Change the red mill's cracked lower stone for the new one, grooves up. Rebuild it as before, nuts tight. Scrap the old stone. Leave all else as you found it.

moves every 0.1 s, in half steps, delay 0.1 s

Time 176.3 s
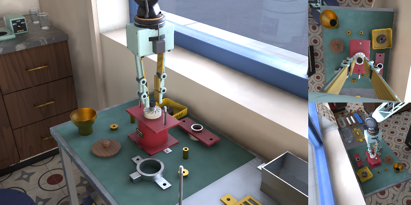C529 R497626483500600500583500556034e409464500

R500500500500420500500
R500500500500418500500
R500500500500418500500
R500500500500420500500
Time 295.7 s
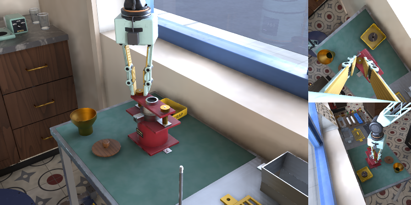C529 R486624497500600500598500478029e403457509

R500500500500524500500
R500500500500518500500
R500500500500516500500
R500500500500516500500
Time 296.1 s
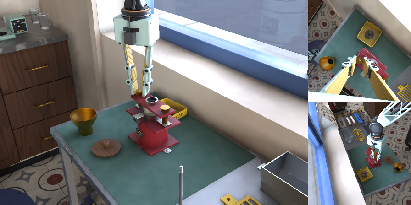C529 R486624497500600500592500461028e403457509

R500500500500518500500
R500500500500530500500
R500500500500540500500
R500500500500546500500
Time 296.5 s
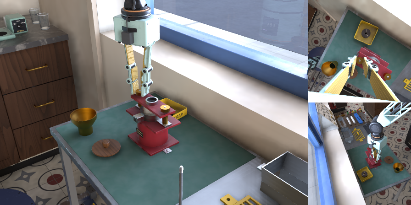C529 R486624497500600500583500445027e403457509

R500500500500498500500
hold
hold
hold
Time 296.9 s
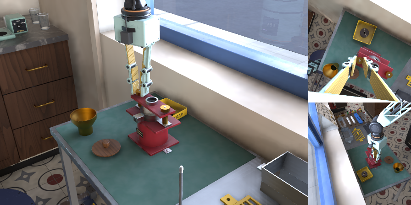C529 R486624497500600500581500442027e403457509

hold
R500500500500498500512
R500496500
R500482500
R497464501500498500540
R482458499500492500540
